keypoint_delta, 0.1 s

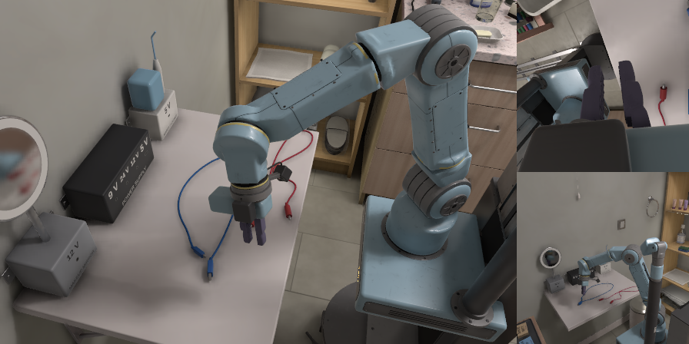R 14 604 440, 14 94 -31, -89 26 37, 15. Camera 770, 2 71 71, 100 -2 0

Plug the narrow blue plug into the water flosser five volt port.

R449530518534491511530495489
